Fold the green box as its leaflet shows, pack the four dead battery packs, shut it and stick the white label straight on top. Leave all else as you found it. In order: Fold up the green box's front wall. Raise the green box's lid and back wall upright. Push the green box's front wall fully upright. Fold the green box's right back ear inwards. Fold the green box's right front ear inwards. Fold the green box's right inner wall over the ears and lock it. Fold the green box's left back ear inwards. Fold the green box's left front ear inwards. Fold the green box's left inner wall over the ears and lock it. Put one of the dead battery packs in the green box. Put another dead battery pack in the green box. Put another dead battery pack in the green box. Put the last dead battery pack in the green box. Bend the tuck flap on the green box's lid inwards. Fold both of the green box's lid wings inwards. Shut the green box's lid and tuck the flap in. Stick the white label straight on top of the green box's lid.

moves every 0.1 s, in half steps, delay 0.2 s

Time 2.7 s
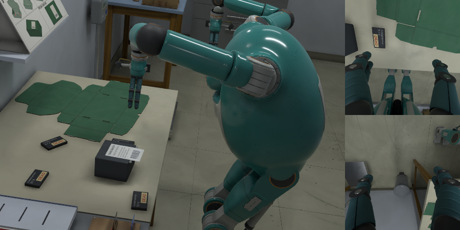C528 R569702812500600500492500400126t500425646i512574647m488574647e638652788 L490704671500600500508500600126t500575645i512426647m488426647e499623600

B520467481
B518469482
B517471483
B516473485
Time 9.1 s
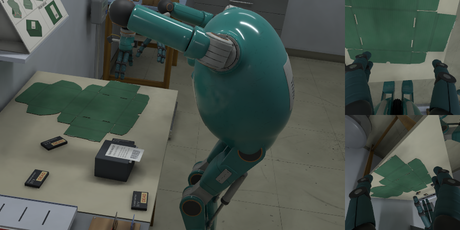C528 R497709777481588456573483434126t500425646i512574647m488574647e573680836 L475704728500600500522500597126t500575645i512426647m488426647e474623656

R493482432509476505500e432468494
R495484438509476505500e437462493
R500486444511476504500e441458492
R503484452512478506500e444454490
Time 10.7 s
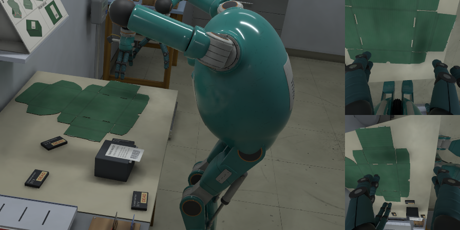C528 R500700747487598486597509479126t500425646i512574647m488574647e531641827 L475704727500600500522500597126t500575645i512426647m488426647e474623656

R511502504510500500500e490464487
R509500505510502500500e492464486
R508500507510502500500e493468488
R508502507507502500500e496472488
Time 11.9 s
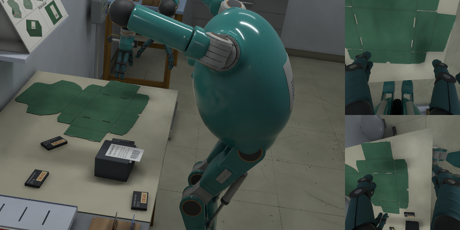C528 R504701751488599502597512479126t500425646i512574647m488574647e528623820 L475704728500600500522500597126t500575645i512426647m488426647e474623656

R500500500
hold
R499500498t500501500i500499500m500499500
R491500472t500510500i500490500m500490500 L477492490
R480500435t500512500i500488500m500488500 L443480476
R473500412t500511500i500489500m500489500 L425474465500498500500
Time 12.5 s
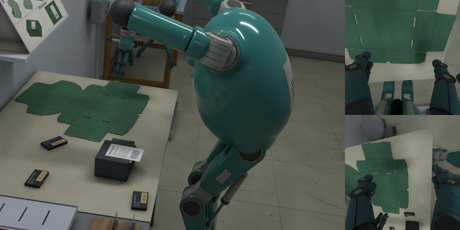C528 R504701751488599502597512479126t500425646i512574647m488574647e528623820 L475704727500600500522500597126t500575645i512426647m488426647e474624656

R474500407502502499500t500508499i500490499m500490499 L421474463
R475500408t500507500i500489500m500489500e438496406 L431478470
R473500410t500506500i500489500m500489500 L446482476
R477500421t500506500i500488500m500488500 L466488486
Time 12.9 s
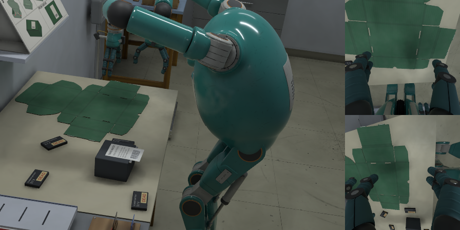C528 R499701734489599503597512478104t500438646i512560647m488560647e513624805 L460699721500600500522500598126t500575645i512426647m488426647e473623649

R482500438t500507500i500489497m500489497
R488498461t500507500i500489493m500489493
Rt500508500i500488487m500488487
R499500498t500509497i500488486m500488486 L500500500
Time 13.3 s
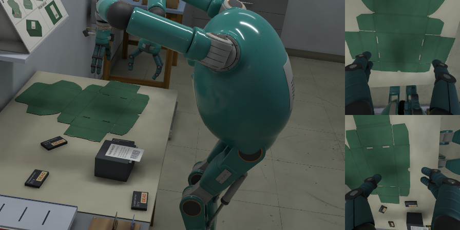C528 R494701716489599503597512478083t500446646i512546646m488546646e504624787 L452696718501600500522500598126t500575645i512426647m488426647e473624647

Rt500509494i500496493m500496493
Rt500509491i500497495m500497495
Rt500510488i500499498m500499498
Rt500511493i500498499m500498499
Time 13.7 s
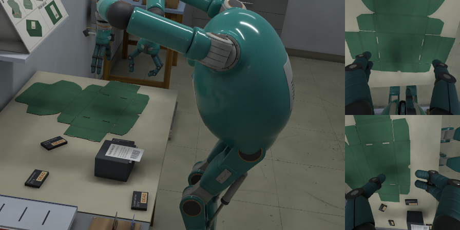C528 R494701715489599503597512478058t500456643i512532632m488532632e503624786 L453696718500600500522500598126t500575645i512426647m488426647e473624647

Rt500499500i500500499m500500499
R501508502t500499499i500499500m500499500e496516501 L500508500
R503522500t500500496e486546505 L500524500e488536494
R502536499500500497500t500505496i500498500m500498500e479576509 L500540500500500497500e478564491
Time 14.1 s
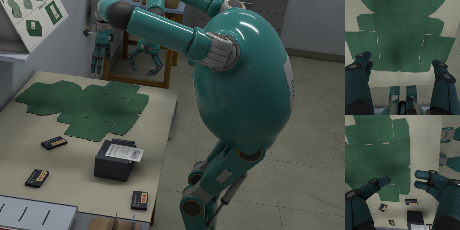C528 R494701715488599503597512478046t500467634i512531631m488531631e503624786 L453697718500600500522500598126t500575645i512426647m488426647e473624647

R499544498t500508497i500494498m500494498e478588507 L500548500e475572491
R500550500t500502499i500501500m500501500e479588506 L500550500e480572493
R500542500i500502500m500502500e482570503 L503540500e484562495
R500538500t500498499e484562502 L500536500e485558497
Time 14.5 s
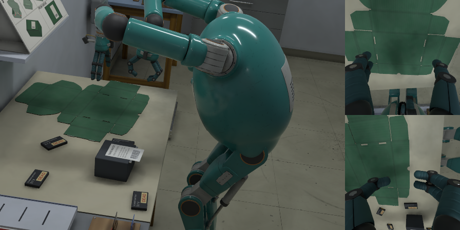C528 R494709715490599503597510478043t500469631i512529630m488529630e499639787 L453705718502600500522500598126t500575645i512426647m488426647e470635646

R500540500e486566501 L500538500e486562498
R500538500e488562501 L500536500e486558498
R500534500e490556500 L500534500e489552499
R500536500e490556500 L500536500e490552500
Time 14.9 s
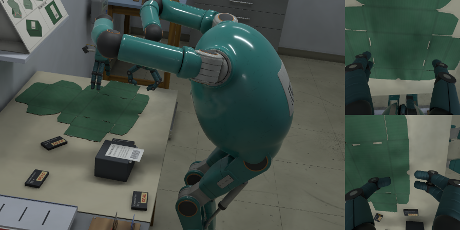C528 R494718715490599503597511478044t500469630i512530630m488530630e496655788 L453714718501600500522500598126t500575645i512426647m488426647e466650644

R500536500e492556499 L500534500e490552500
R500534500e492552499 L500532500e493550500
R500534500e493550498 L500534500498500501500e493548500
R500532500501500502500e493548498 L500532500e493546500
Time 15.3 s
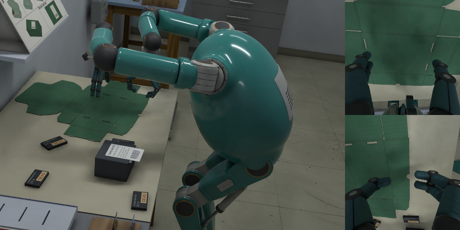C528 R494726715490599503597511478045t500469630i512531630m488531630e494667788 L453722717501600500522500598126t500575645i512426647m488426647e464661644

R499530498e493546498 L500528503e493544500
R498528501e493546498 L500526500e494546499
R498520501e494544499 L500520500501500502500e493546498
Re496528498 Le496530498
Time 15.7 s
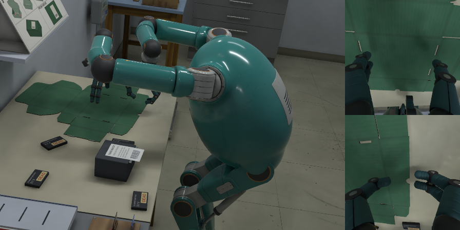C528 R494734715489599503597512478045t500469630i512531630m488531630e492680787 L453730718501600499522500598126t500575645i512426647m488426647e462674644

hold
hold
hold
hold
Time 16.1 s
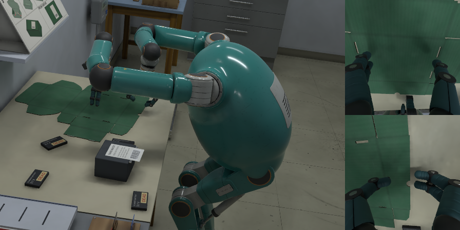C528 R494735715489599503597512478045t500469630i512531630m488531630e491684787 L453731718500600500522500598126t500575645i512426647m488426647e462678643

R499524498498498501500 L475510504497500487500
R498544497497498500500 L451518508495500474500
R496542498 L443522511492500470500
R496528501 L445520510494500472500
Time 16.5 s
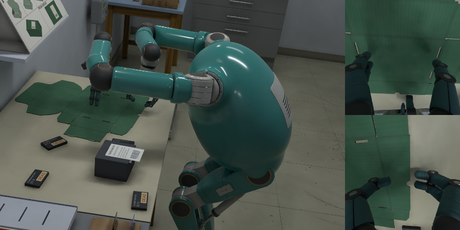C528 R494739714488599503597512479045t500469630i512531630m488531630e491687787 L449732718507600499521500598126t500575645i512426647m488426647e462680648

R498514501 L451516508496500475500
L455516507496500478500
L464518505495498484500
L481528502497498492500
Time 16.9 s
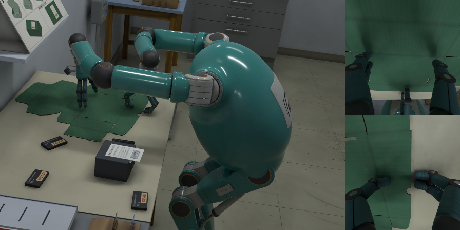C528 R493744714489599502597511479044t500469630i512530630m488530630e492689788 L438736720528596494522499598126t500575645i512426647m488426647e463683663

R496504501 L494532499499500498500
R490504503i500501501m500501501 L499528498
R481504505i500501502
R478504504m500500502 Li500504502
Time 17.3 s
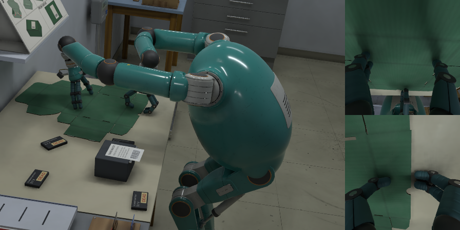C528 R493744714489599502597511479044t500469630i512530630m488530630e492689788 L435739721533594492521501598126t500575645i512423645m488426647e465684670

R481504505i500500502
R485504504 Li500505502
hold
Ri500497500m500497500 Li500506502
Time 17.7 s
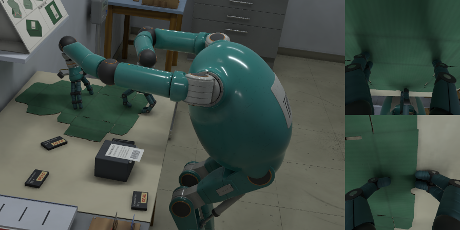C528 R490743715490599502597511479047t500469629i512533631m488532631e492689789 L435739721533594491522501598126t500576645i512423645m488426647e465684670

R490508503i500496500m500496500 Lt500499501i500506503
R490506503 Li500507503
R490502503i500495500m500495500 Lt500498501
R490494503i500494500 L496526495i500508503
R490484503m500494499
R491474502i500493499m500493498
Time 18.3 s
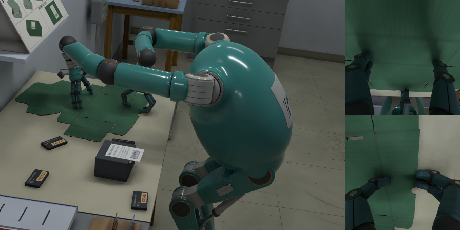C528 R490743715490599502597510479048t500469630i512534631m488534632e492689789 L435739721533594491522502598126t500576646i512424646m488426647e465684670

R488464501i500493498 Li500509504
R486456501i500492498m500493498
R482448503i500492497m500492497 Lt500497500i500510504
R478444504
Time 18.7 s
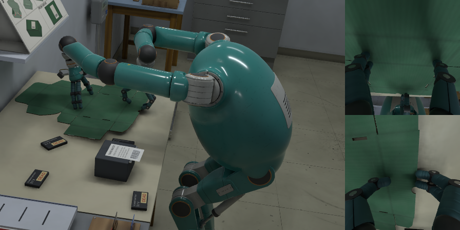C528 R490738715489599502597511479047t500469630i512533632m488533632e492686789 L435739721532594491521502598126t500576645i512424646m488426647e465684669

R474442505i500492497m500492497 Lt500497501i500511504
R469444506i500492497m500492497e505448506
R468446507i500492497m500492497e509434508 Lt500496502
R465450507i500492497m500492497 Li500512504
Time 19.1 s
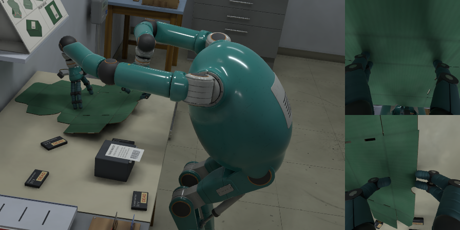C528 R487725716489599502597511480046t500469629i512532631m488532631e492675789 L435739721532594491521502598126t500576644i512424646m488426647e465684670

R465458507i500492497
R474474505i500492498 Lt500495502
R504510499 Li500513504
R532546493 Li500513505
